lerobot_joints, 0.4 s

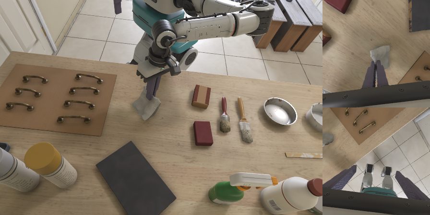R joints 136 -2 -97 71 -44 97 -107, 366 70 250, 0 0 -100, 0 -100 0, 128. L joints -24 110 27 109 105 -79 -62, 422 410 64, 13 0 -99, 99 0 13, 6. Torso joints 231. Camera 728 748 666, -41 -37 -83, -75 65 8
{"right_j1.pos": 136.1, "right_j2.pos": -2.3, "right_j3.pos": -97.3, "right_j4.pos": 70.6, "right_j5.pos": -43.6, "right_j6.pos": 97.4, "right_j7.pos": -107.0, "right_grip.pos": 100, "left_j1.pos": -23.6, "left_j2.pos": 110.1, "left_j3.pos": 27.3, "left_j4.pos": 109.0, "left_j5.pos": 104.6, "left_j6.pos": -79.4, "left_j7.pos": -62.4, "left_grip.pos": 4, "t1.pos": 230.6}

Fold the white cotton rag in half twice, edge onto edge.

{"right_j1.pos": 136.1, "right_j2.pos": -2.4, "right_j3.pos": -97.3, "right_j4.pos": 70.3, "right_j5.pos": -43.6, "right_j6.pos": 97.6, "right_j7.pos": -107.1, "right_grip.pos": 100, "left_j1.pos": -22.6, "left_j2.pos": 111.5, "left_j3.pos": 31.2, "left_j4.pos": 105.7, "left_j5.pos": 106.0, "left_j6.pos": -81.2, "left_j7.pos": -63.8, "left_grip.pos": 3, "t1.pos": 229.5}
